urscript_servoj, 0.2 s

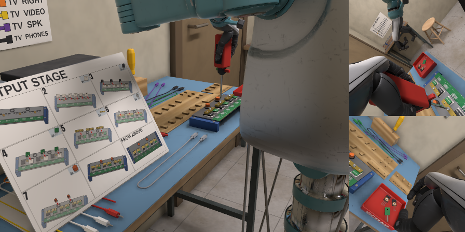R joints 68 77 -75 109 69 -44 17, 482 -356 156, 0 0 -100, 94 35 0, 14, tips 17 27 106, 17 68 107, 6 43 74. L joints 83 13 -85 102 53 -58 23, 451 -104 211, 20 -3 -98, -37 92 -10, 34, tips 2 -14 123, 24 -60 126, 4 -65 126. Torso joints 342. Base. Camera -370 697 453, 75 -54 -37, -59 -81 -1
servoj([1.1796, 1.3447, -1.3093, 1.9093, 1.2126, -0.7754, 0.3015]) # right
rq_move(218) # right
set_thumb([0.017, 0.027, 0.106]) # right
set_index([0.017, 0.068, 0.107]) # right
set_middle([0.006, 0.043, 0.074]) # right
servoj([1.4564, 0.2275, -1.4893, 1.7783, 0.9329, -1.0055, 0.4091]) # left
rq_move(165) # left
set_thumb([0.002, -0.014, 0.123]) # left
set_index([0.024, -0.060, 0.126]) # left
set_middle([0.004, -0.065, 0.126]) # left
set_torso([0.342])
set_base([0.000, 0.000, 0.0000])

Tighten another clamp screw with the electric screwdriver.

servoj([1.1790, 1.3453, -1.3094, 1.9102, 1.2116, -0.7745, 0.3024]) # right
rq_move(219) # right
servoj([1.4503, 0.2341, -1.4909, 1.7870, 0.9170, -0.9999, 0.4143]) # left
rq_move(204) # left
set_thumb([0.015, -0.060, 0.109]) # left
set_index([0.019, -0.035, 0.114]) # left
set_middle([0.004, -0.046, 0.117]) # left
set_base([0.000, 0.000, 0.0001])
